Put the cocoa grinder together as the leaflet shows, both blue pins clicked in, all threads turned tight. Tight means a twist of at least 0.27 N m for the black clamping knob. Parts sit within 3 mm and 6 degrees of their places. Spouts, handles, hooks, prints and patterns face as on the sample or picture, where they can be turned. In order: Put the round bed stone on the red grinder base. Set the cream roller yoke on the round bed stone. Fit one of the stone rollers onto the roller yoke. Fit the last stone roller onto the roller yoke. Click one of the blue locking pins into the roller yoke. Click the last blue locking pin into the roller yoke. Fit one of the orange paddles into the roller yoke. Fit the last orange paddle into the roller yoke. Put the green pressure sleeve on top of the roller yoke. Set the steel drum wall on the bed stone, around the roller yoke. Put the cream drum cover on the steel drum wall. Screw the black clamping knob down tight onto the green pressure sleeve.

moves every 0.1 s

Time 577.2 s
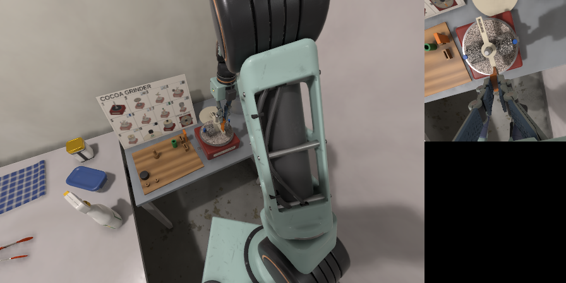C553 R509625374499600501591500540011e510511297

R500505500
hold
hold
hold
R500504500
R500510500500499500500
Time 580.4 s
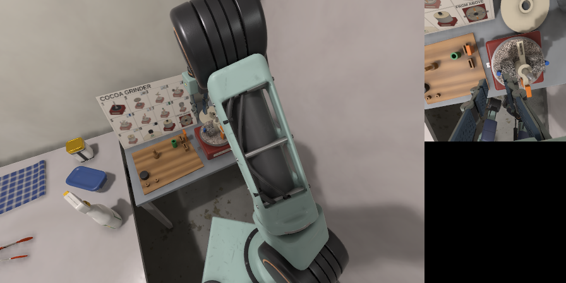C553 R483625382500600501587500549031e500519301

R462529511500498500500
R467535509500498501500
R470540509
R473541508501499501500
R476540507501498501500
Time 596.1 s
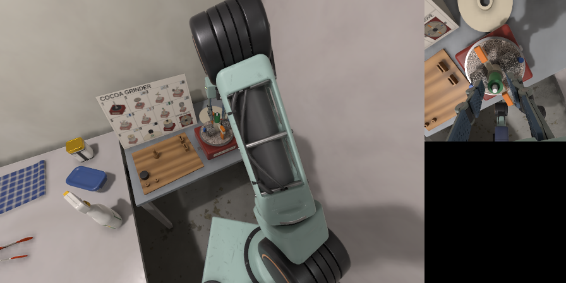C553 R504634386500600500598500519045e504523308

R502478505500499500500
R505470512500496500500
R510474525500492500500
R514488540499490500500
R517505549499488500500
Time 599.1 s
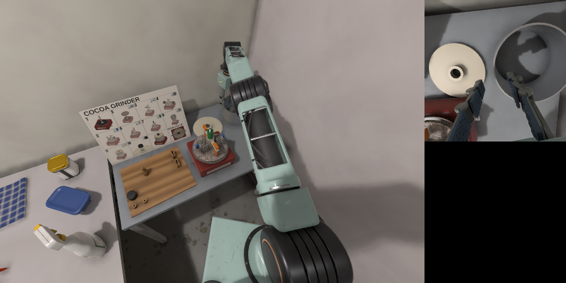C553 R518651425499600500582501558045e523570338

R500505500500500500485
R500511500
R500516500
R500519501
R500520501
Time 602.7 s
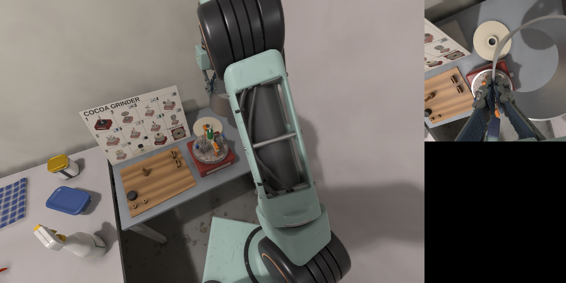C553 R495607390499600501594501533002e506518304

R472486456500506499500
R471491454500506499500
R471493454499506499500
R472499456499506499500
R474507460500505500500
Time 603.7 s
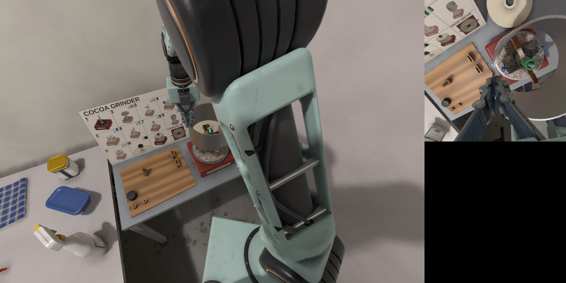C553 R474616358498600500598502518002e501507283

R500502500
hold
R500499500500500498500
hold
hold
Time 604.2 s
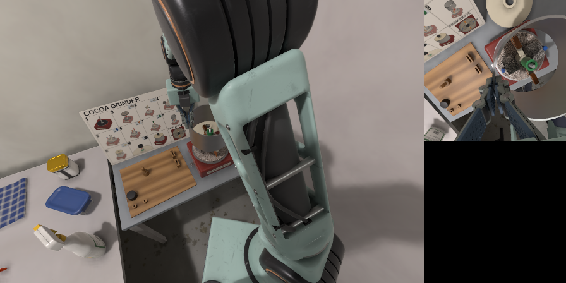C553 R474618358499600500598501518002e500508284

R501503500501500497500
R501509500500500495500
R500519499
R500527500
R501532500
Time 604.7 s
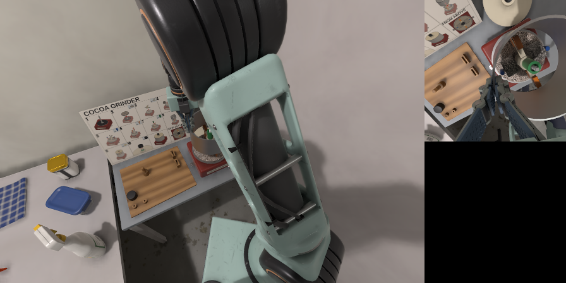C553 R474626358502600500598498518002e497511287

R500533500
R500530499
R500524500
R501517500
R500512500
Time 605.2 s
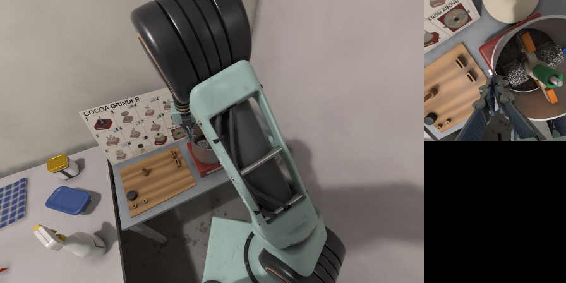C553 R474642358502600500598498518002e493517292

R500505499
hold
hold
R501502500500500500540
hold
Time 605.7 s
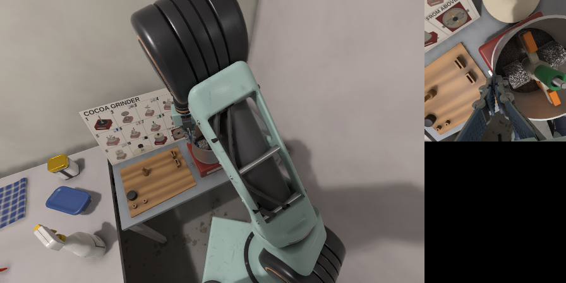C553 R475643358502600500598498518004e493517293

hold
R499500500
hold
hold
R500495500
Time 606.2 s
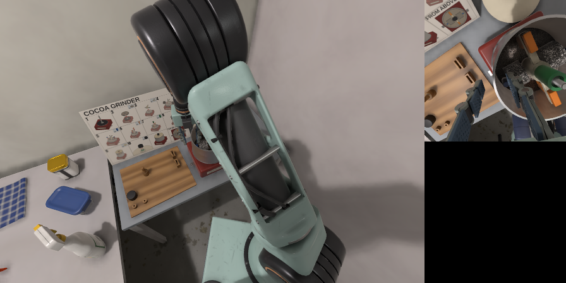C553 R474644358502600500598498518045e492517293

R500487500
R502477505500499500500
R504469513500496500500
R508471527500493500500e507499505
R512480540500490500500e505510519
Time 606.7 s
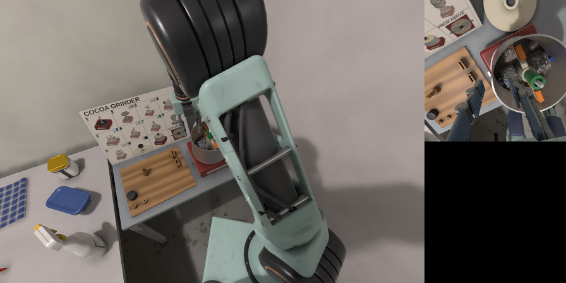C553 R476631364502600501597498524046e496515292

R515488549499487500500e506517530
R516492552499486501500e508521535
R515504549500486501500
R513523543501486501500
R511537537501485501500
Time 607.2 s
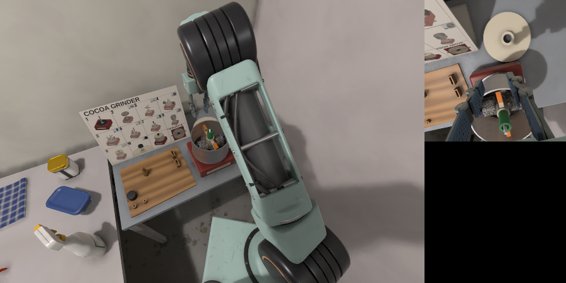C553 R484631390501600500588499548046e500528311

R510544532501485501500
R508547528501486501500
R507549526501487501500
R507549525501487500500
R507548524501487500500
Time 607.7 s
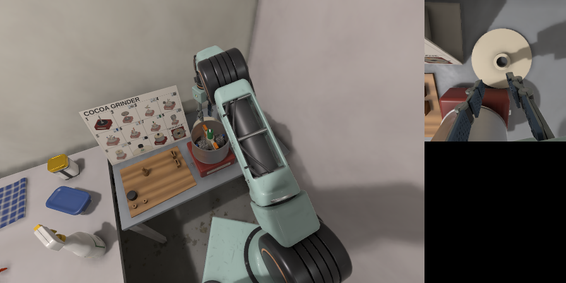C553 R490657406500600500572500569045e504550327

R505541519501490501500
R502531510501495501500
R500517503501498500500
R499507501501499500500
hold
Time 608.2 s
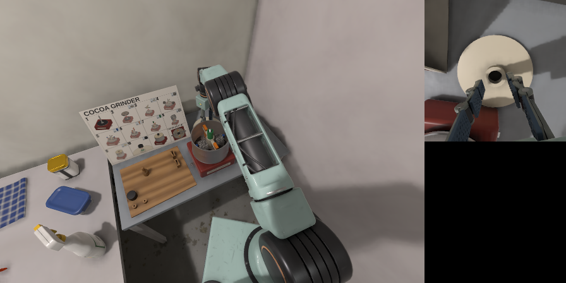C553 R491671411500600500564500576046e507564333

hold
R500500500500500500523
hold
hold
hold
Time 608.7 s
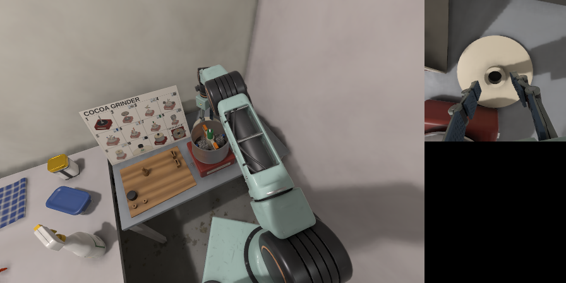C553 R491671411500600500564500576067e507564333

hold
hold
hold
R500504500
R500510500
R500515500
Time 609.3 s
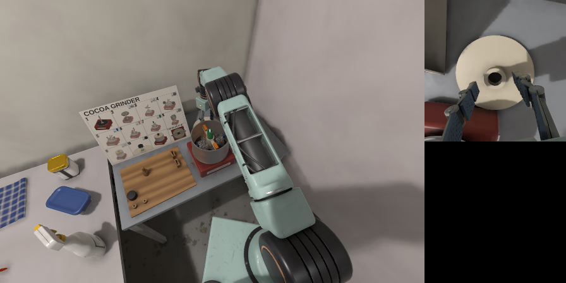C553 R491673412500600500564500576068e507565333

R500518500
R500516500
R499511500
R500506500
R500502500
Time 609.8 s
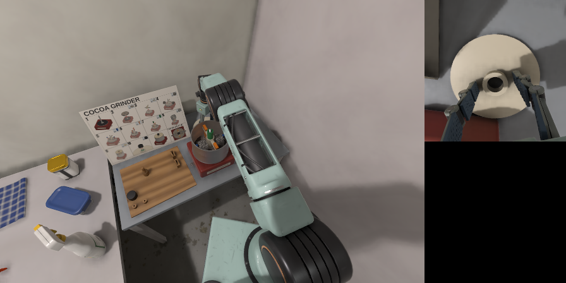C553 R491680411500600500564500576068e507570334

hold
hold
R500500500500500500460
R500500500500500500460
R500500500500500500460
R500500500500500500460
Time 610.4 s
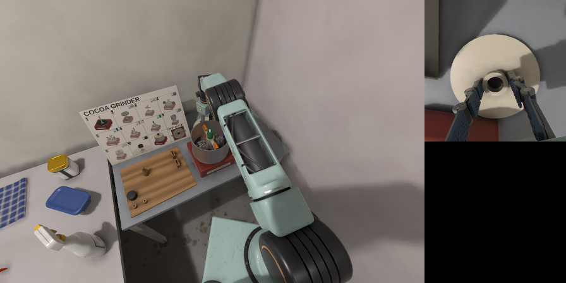C553 R491680411500600500564500576044e507570334

R500500500500500500460
R500500500500500500490
R500500500500500500490
R500500500500500500490
R500496500
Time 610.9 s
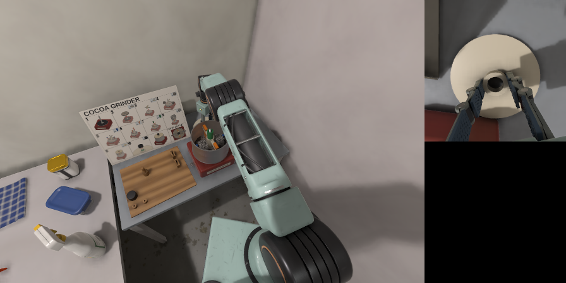C553 R491680411500600500564500576044e507570334

R500489500
R500476500500499500500
R500463500500496500500e498475493
R500454500500494500500e498471491
R500449500500493500500
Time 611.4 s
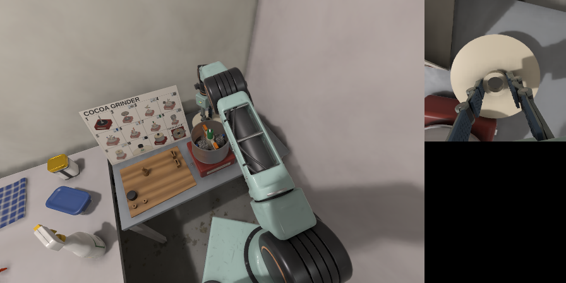C553 R491665411499600501560500580044e506560332

R500449500499492500500
R500449500499491500500
R500449499500491500500
R501449497500491500500
R501452491500490499500
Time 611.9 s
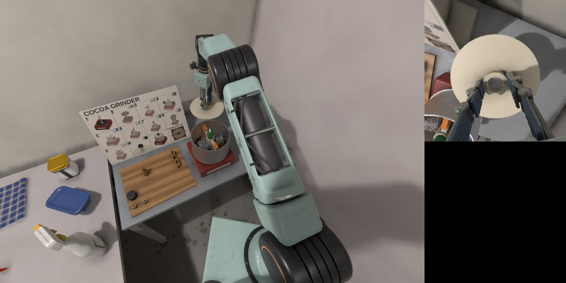C553 R491639411499600501548500588044e509545327

R501454483499489499500
R502461471499489500500
R504471461500489500500
R504482454500489500500
R504491451499490500500e504463463
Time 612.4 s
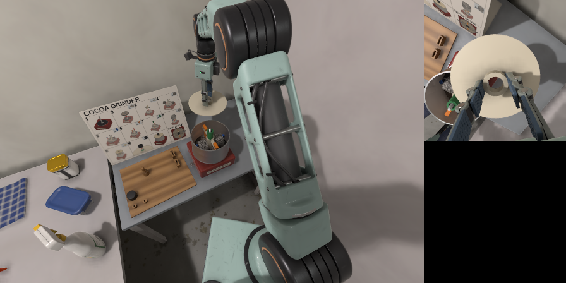C553 R492618397499600502529499596044e512522311

R504497450498491500500
R505498449499492499500
R505500451499492499500
R504503453499492500500
R503508464499494500500
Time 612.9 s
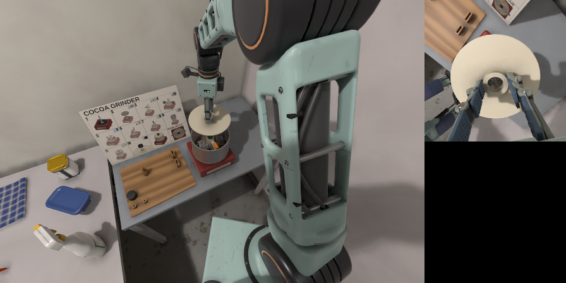C553 R495617369500600501512499599044e516506291

R501512483
R500512496
hold
R501501500
R500500500500499500500
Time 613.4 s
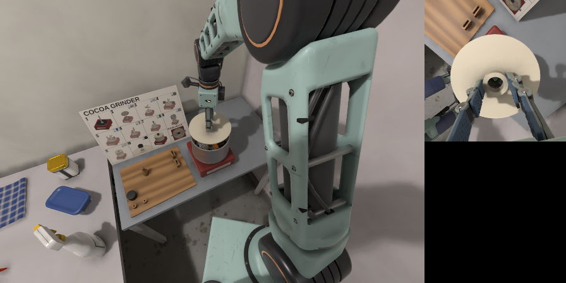C553 R495621362500600501508500600044e516505290

R500500500
hold
R500501500
R500505500
R500510500
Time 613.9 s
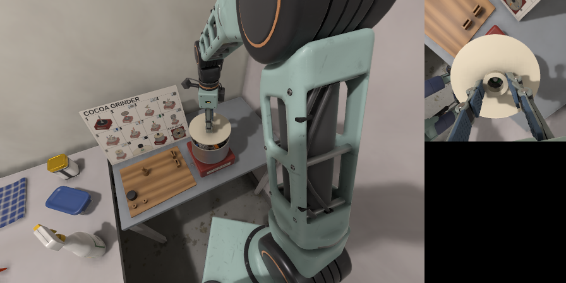C553 R495623362500600500507500600044e516506290

R500512500
R500515500
R500520499
R500520500
R500514500
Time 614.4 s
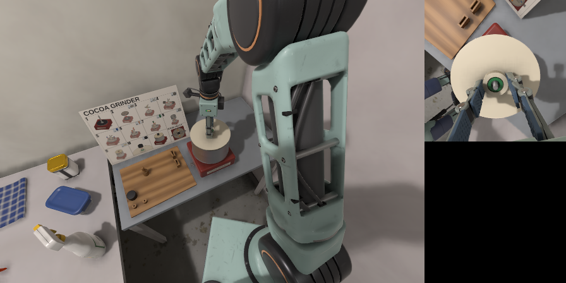C553 R495633362500600500508500600044e515508295

R500507500
R500503500
hold
hold
R500502500500501500520
hold
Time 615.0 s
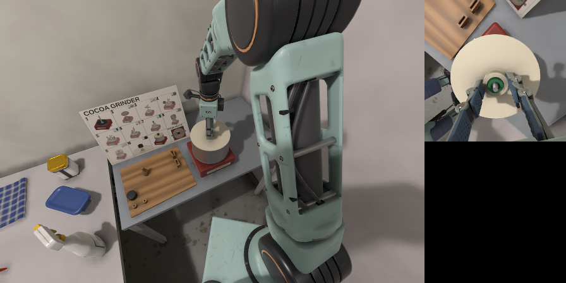C553 R495634362500600500508500600047e514509296

R500501500500500500500
hold
hold
hold
R500496500
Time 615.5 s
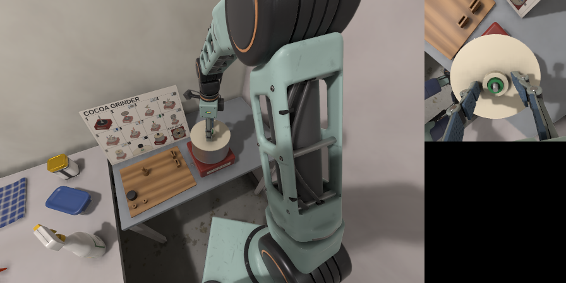C553 R495634362500600500508500600064e514509296

R500488500
R493479496
R481473488
R470471481500501500500
R464474477
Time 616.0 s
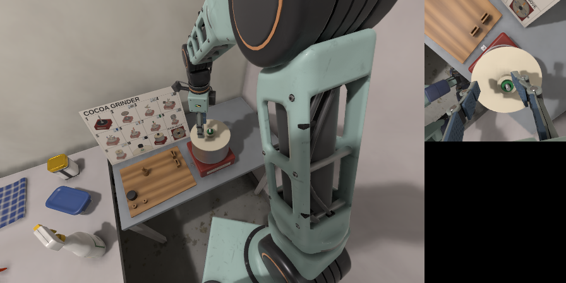C553 R486621356500600501509499600064e515505288

R461480476499501500500e490494481
R457486474499501500500
R455491473
R455495472500501500500
R456500472500502500500
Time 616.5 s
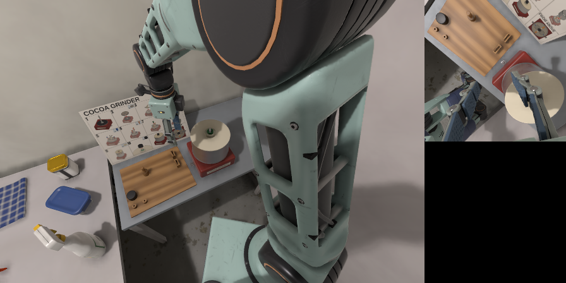C553 R462615341500600500511500599064e509503280

R456505473
R457511474499501501500
R458517474
R461523476500501500500
R463530477500501500500
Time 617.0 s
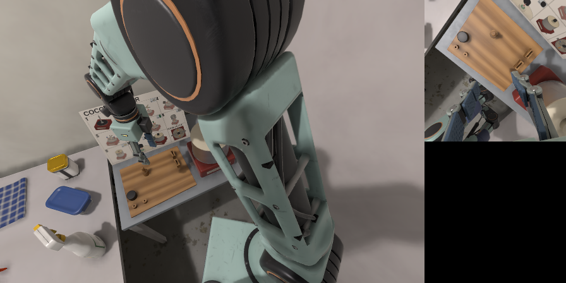C553 R439624327501600500513500599064e497507279

R466534480500501501500
R469538481500501501500
R471540482500501501500
R472540483500501501500e470522500
R472541482500501501500
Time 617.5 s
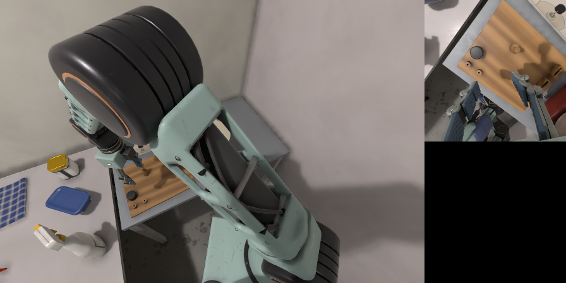C553 R422646317500600499515501599064e481519281

R472541482500501501500
R472540483500501501500
R474539484501501501500
R480534487
R489525494500501501500
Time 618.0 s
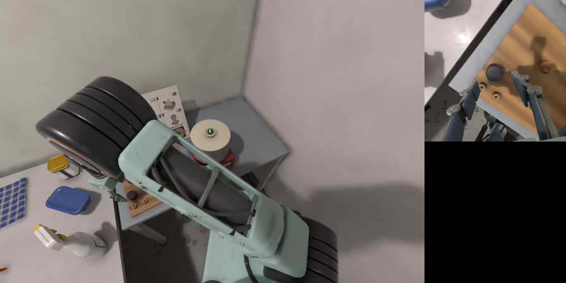C553 R409666309500600500517500599064e466534280

R496515499
R499506500
hold
hold
hold
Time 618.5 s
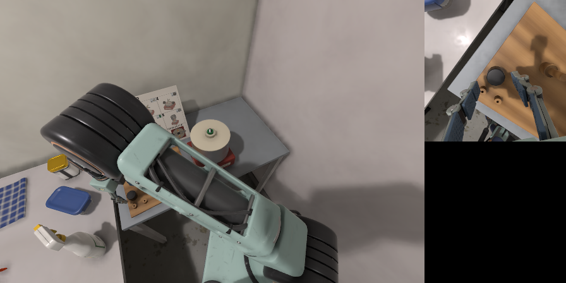C553 R408669309499600500518501598064e465537281

R500504500500500500494
R500510500
R500516501
R500518501
R500516501
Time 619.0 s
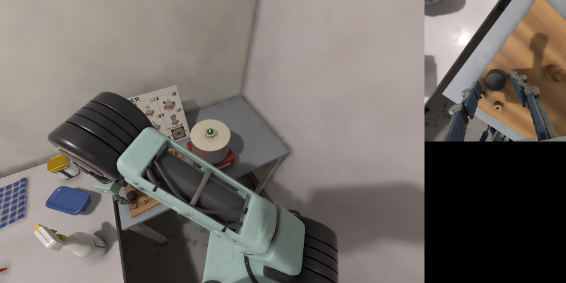C553 R408676309500600499518501598058e463541282

R500511500
R500506500
hold
hold
hold
R500500500500500500460
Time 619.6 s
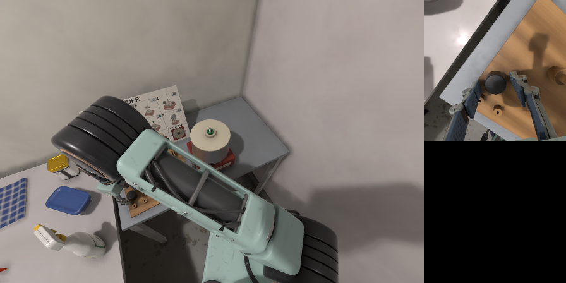C553 R408678309499600500518501598058e462543283

R500500500500500500460
R500500500500500500460
R500500500500500500460
R500500500500500500490
R500500500500500500490
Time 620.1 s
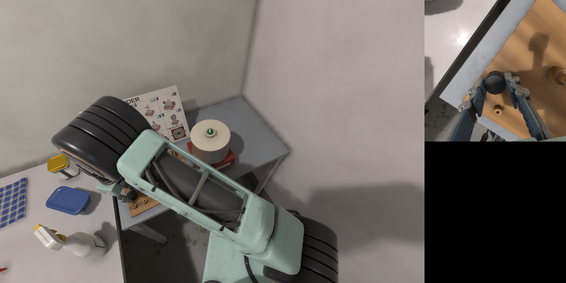C553 R408678309499600500518501598037e462543283

R500500500500500500490
hold
R500495500
R500487500
R506477504500497500500
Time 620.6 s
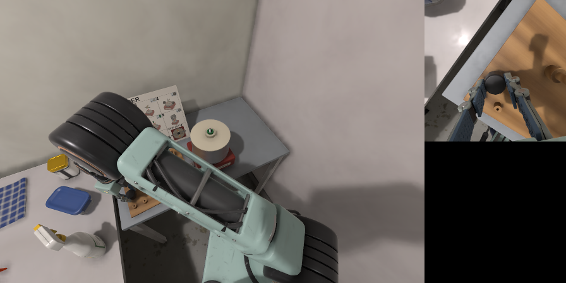C553 R408676309499600500518500598037e463541282

R518470511500491499500
R529466517500486499500
R535466521500483500500
R536468522500482500500
R536469522499481499500e532474509
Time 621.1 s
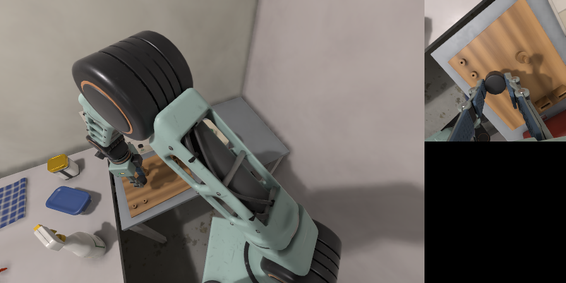C553 R423658318499600500492499600037e477525287

R537469523500481499500
R538470524500481499500
R539472524500482499500
R540473525500482499500
R540475524500481499500
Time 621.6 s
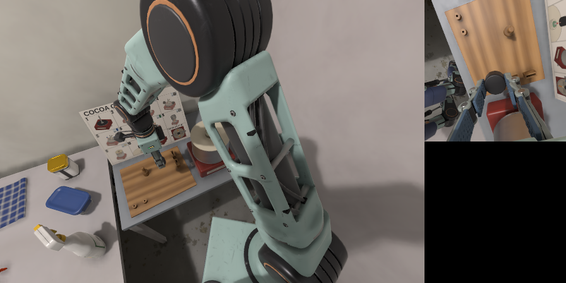C553 R447640333499600500454499589037e497513290

R540476524499481500500
R541477526499481500500
R542479526500481499500
R542480526500481499500
R542480526500482500500
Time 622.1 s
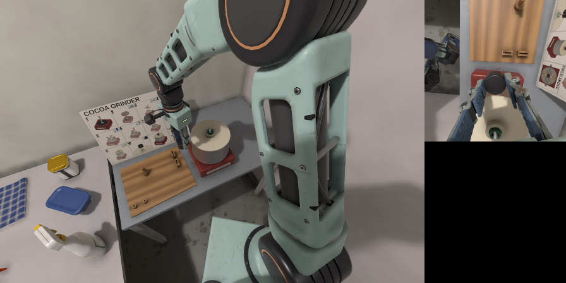C553 R470628347499600500425500567037e514507292

R542480526500482500500
R542480526500481499500
R542481526500481499500
R542483526500482500500e516498500
R532492520501486500500
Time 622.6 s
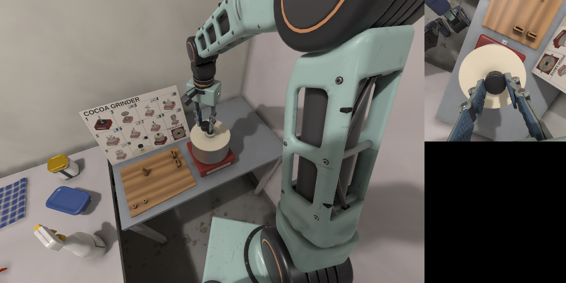C553 R493618361499600500407499538037e525505292

R516505511501492500500
R505511504
R501507500500499499500
hold
R500500500
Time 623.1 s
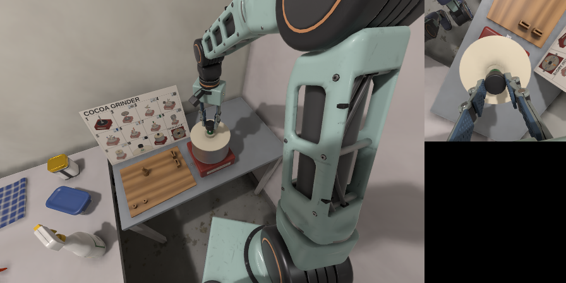C553 R496621362500600500406500533037e527505294

hold
R500502500
R499507499
R499511499
R500511500
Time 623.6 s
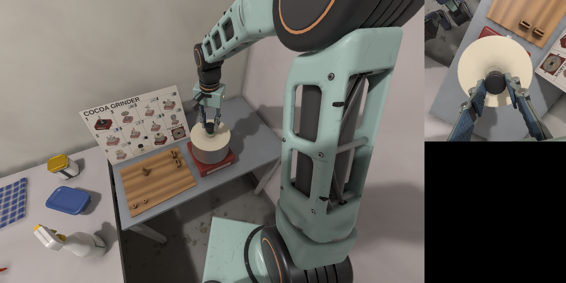C553 R495625362500600500406500533037e526506295

R500508500500512500500
R500504500500534500500
R500501499500548500500
R500501499500553500500
R500501499500553500500
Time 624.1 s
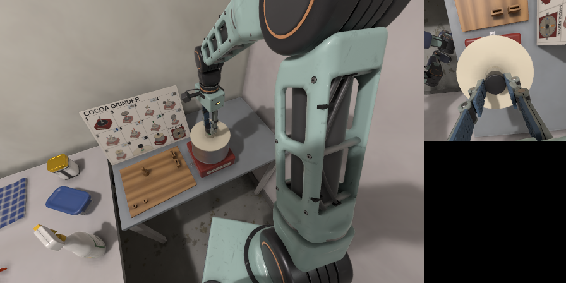C553 R495626362499600500452500588037e523507295

R500501499500552500500
R500501499500553500500
R500501499500553500500
R500501499500553500500e486500495
R500501499500552499500
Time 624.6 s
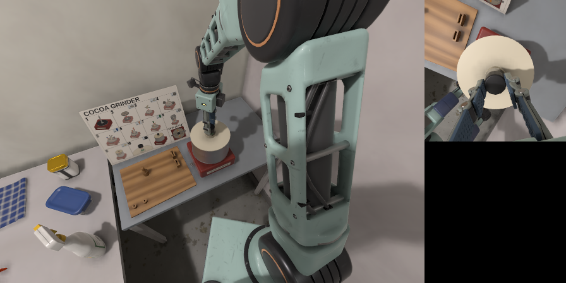C553 R495626362499600500549500587037e517507292

R500501499500552499500
R500501499500553499500
R500501499500553499500
R500501499500553500500
R500501499500552499500
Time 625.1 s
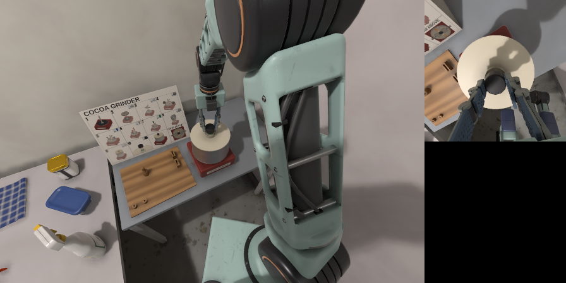C553 R495626362499600500600501506037e511507290

R500501499499552499500
R500501499500553500500e484504496
R499501499500553500500
R499501499499553500500
R499501499499552500500
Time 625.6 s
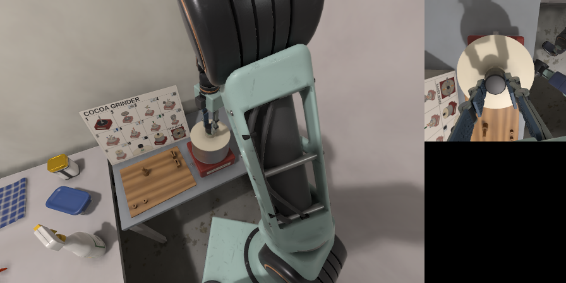C553 R495626362500600500559500419037e503509288

R499501499499553500500
R499501499499553500500
R499501499499552500500
R499501499500553500500e482508496
R499501499499553500500
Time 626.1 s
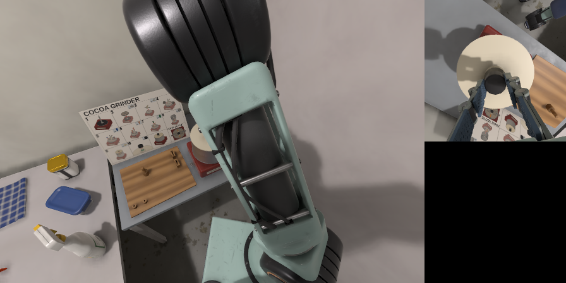C553 R495626362500600500463500407037e495511286

R499501499499552500500
R500501499500553500500
R500501499500553500500
R500502499500552500500
R500502499500553500500e478515497
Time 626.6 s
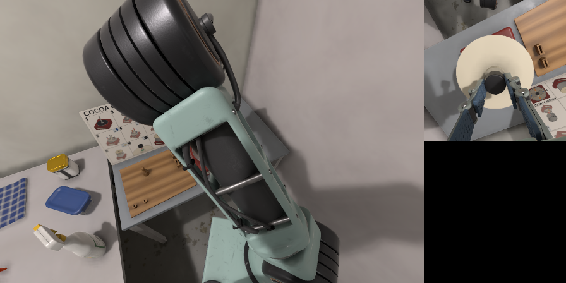C553 R495626362500600500404500472037e486516284

R500501499500541500500e478516497
R500501500500520500500
hold
hold
R500501499500499500515
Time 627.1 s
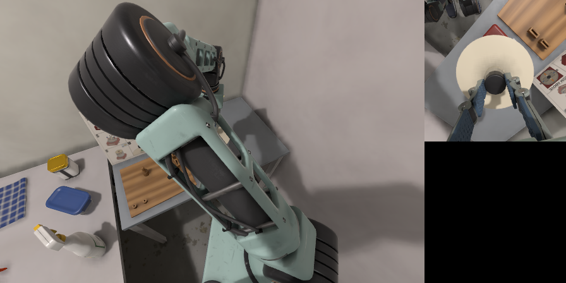C553 R495626362500600500400500509038e480520283

hold
R500501500
hold
R500500501500496500500
R500500500500477500500
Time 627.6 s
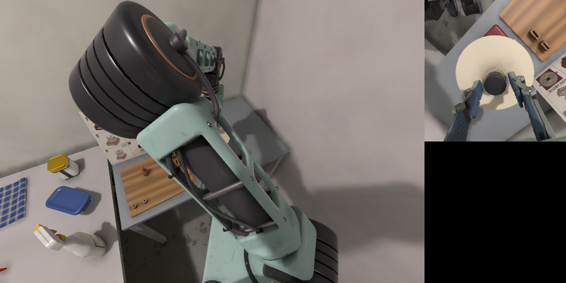C553 R495627362500600500400500506052e481520283

R500500500500457500500
R501500500500447500500
R500499500500445500500
R500499500500445500500
R500500500499445500500e516492505
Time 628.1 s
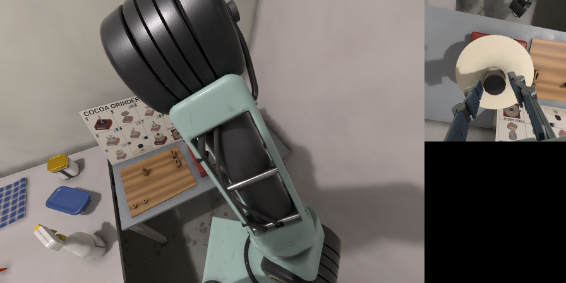C553 R495626362500600500445500417052e491514285

R500500501499446500500
R500500500500446501500
R500499500500446501500
R500500500500445500500
R500500500500446500500e513496504
